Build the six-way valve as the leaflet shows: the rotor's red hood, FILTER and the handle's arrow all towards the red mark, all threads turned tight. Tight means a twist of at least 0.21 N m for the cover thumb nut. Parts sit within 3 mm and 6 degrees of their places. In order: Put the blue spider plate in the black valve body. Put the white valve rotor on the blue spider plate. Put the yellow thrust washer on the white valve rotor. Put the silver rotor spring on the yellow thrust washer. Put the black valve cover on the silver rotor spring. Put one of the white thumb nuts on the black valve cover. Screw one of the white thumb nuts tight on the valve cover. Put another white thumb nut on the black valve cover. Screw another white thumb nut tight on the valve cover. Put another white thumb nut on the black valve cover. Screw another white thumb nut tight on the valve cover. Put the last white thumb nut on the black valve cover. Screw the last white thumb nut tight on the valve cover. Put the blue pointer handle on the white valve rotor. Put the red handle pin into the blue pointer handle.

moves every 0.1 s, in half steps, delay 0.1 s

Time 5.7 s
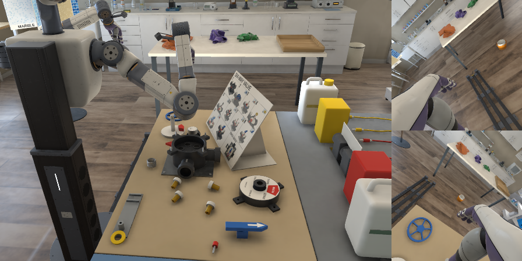C528 R487612611500600500510500599096t515488623i521606624m504606625r487607622l472604602e492625533 L394601701500600500489500401096t515512623i521394624m504394625r487393622l472396602e315583657

hold
B500500498
B499500492
B497500484
B495500476
B494500468
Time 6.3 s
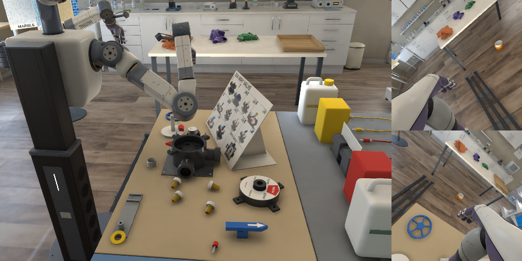C528 R490612605500600499515500599096t515488623i521606624m504606625r487607622l472604602e491625527 L400602699500600500485500401096t515512623i521394624m504394625r487393622l472396602e320583658

B492500460
B491499453
B490499446
B488499440
B487497434
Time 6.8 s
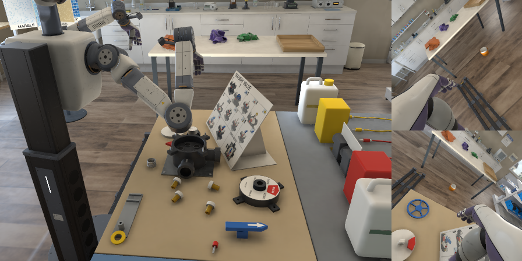C528 R497612577500600500532500595096t515488623i521606624m504606625r487607622l472604602e484625500 L426602685500600500467500405096t515512623i521394624m504394625r487393622l472396602e340583659

B486496429
B485496425
B484495421
B483493419
B483492417
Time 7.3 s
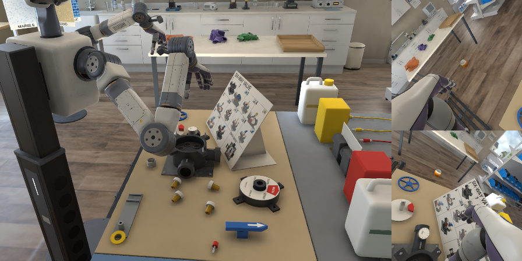C528 R501612530500600500558500582096t515488623i521606624m504606625r487607622l472604602e467625459 L463602654500600500442500418096t515512623i521394624m504394625r487393622l472396602e373582653

B484491417
B485490416
B485489415
B486489417
B488488420
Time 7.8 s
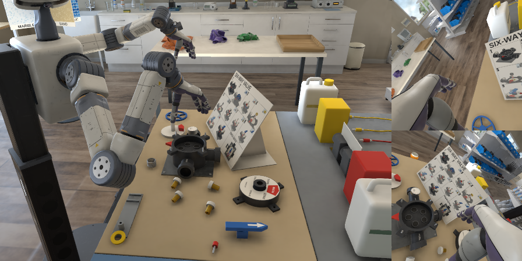C528 R492612478500600500580500560096t515488623i521606624m504606625r487607622l472604602e438625422 L494602608500600500420500440096t515512623i521394624m504394625r487393622l472396602e408582635

B490488424
B490489427
B491489431
B493489435
B495490442
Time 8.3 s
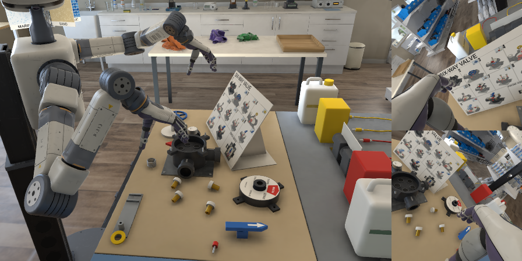C528 R474612438500600500593500537096t515488623i521606624m504606625r487607622l472604602e407625398 L511601562500600500407500463096t515512623i521394624m504394625r487393622l472396602e436582611

B496491448
B496493455
B497494462
B498495470
B499496478
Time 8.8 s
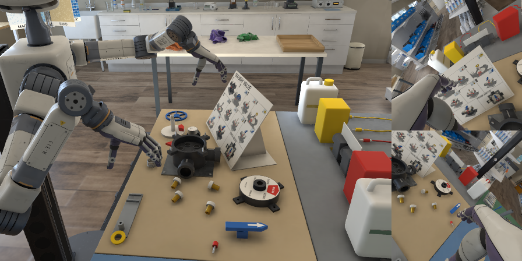C528 R460612417500600500598500521096t515488623i521606624m504606625r487607622l472604602e387625388 L516601534500600500402500479096t515512623i521394624m504394625r487393622l472396602e449582595

B500497485
hold
hold
hold
hold
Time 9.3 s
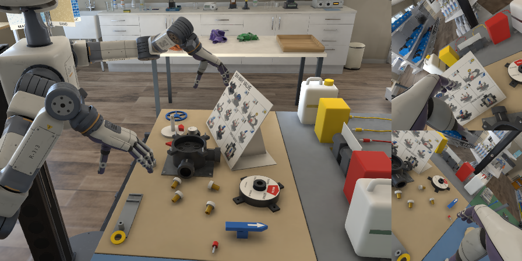C528 R457612414500600499598500519096t515488623i521606624m504606625r487607622l472604602e384625387 L516601529500600500402500481096t515512623i521394624m504394625r487393622l472396602e452583592

hold
hold
hold
Li498500500m500512501r500507501l500501501
Li496500500m500543488r500533498l502518507
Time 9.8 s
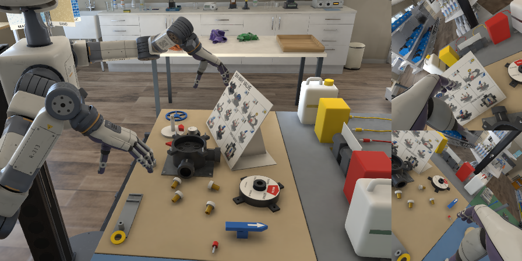C528 R457612414500600499598500519096t515488623i521606624m504606625r487607622l472604602e384625387 L516601529500600500402500481096t515512623i521394624m504396626r488394622l472396602e452583592

Li495500500m501559464r502562474l505549500
Lm502545454r502555453l507563474
Li498500500m502521465r503532452l505544454
Lm501505485l503517458
Lm501502493r500501491l500501480
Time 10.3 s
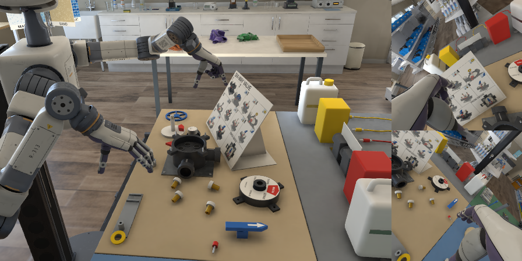C528 R457612414500600499598500519096t515488623i521606624m504606625r487607622l472604602e384625387 L516601529500600500402500481071t515512623i516395624m506456579r490460572l478462566e452583592

Lm500500495r500500497l501500496
L498506508500502500500t500490501i500510501r500499495l501499498
L492516521500508500500t500488501i500511501
L482530543500516500500t500487501i500513500
L473546565500526500500t500490497i499513490
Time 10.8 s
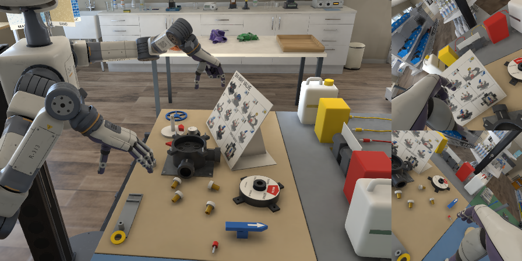C528 R457612413500600500598500519096t515488623i521606624m504606625r487607622l472604602e384625387 L515605533500600500401500487054t515501624i516406625m506456574r490460566l479461560e450586597

L465560586500532500500t500489490i500514484
L461568598499536502500t501487483i501512484
L459572601499538502500t500491485i500503492e419548613
L458572598500540500500t500496491i501503497
L457572600500540500500t499500500i500500499
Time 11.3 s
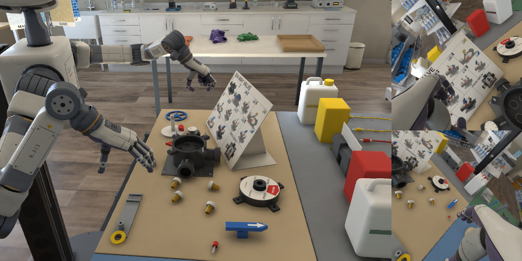C528 R457612414500600500598500519096t515488623i521606624m504606625r487607622l472604602e384625387 L505621557500600500402500519030t516484607i516422608m506456574r490460566l479461560e432598624

L457574600499540502500t500494501i501507498m500500498r500500498l500500498
L459572601499538502500t500497499i500502499m500500499r501500500l500500499
L459574601500538500500t501492497i501506498m500500498r500500498l500500498
L459572601500538500500t500502500i500499501m500500501r500500501l500500501
L458572598500538500500t500502499i499497501
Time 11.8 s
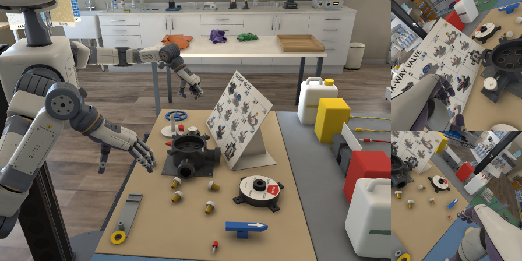C528 R457612414500600500598500519096t515488623i521606624m504606625r487607622l472604602e384625387 L494640583500600500414500551022t516479607i517428606m506456573r490460565l479461558e407604642

L458572598500540500500t500503500
L459572601500540500500m500500501
L461572602500540500500
L459574601500540500500
L460572599500538500500
